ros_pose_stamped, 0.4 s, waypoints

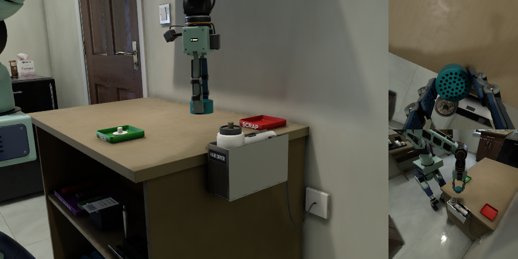R 521 -35 121, 0 -1 -100, 76 65 -1, 58. Base. Camera -54 -779 271, 58 78 -23, 80 -60 -4
pose: {position: {x: 0.5210, y: -0.0345, z: 0.1207}, orientation: {x: 0.421, y: 0.907, z: -0.006, w: 0.001}}
gripper: {position: 0.0580}
base: {forward: 0.0000, left: 0.0000, turn_left: 0.000}

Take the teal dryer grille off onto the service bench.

pose: {position: {x: 0.5112, y: 0.0071, z: 0.0719}, orientation: {x: 0.726, y: 0.688, z: -0.003, w: 0.002}}
gripper: {position: 0.0490}
